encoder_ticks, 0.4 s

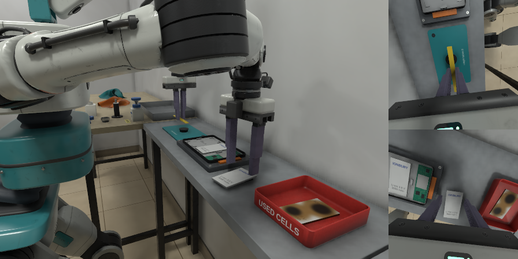R joints 104 48 -102 99 -81 87 -142, 475 -245 859, 0 0 -100, 19 -98 0, 67. L joints 100 44 -94 98 -82 92 -35, 478 214 883, 0 -1 -100, -100 -2 0, 13. Torso joints 261. Base. Camera 160 -687 1100, 37 89 -28, 92 -39 0
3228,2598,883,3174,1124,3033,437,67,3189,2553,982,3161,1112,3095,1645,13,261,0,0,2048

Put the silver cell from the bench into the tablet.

3206,2602,876,3177,1106,3013,436,63,3189,2553,982,3161,1112,3096,1645,1,261,0,0,2048
